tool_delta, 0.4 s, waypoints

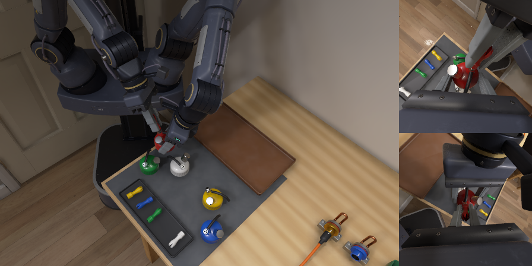R -82 677 533, 37 86 -34, -19 -29 -94, 15. L -53 719 511, -41 91 8, 19 0 98, 59. Camera 855, 5 80 60, 100 -6 0

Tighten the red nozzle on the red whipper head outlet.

R500500501499500547515 L500500500500500500490
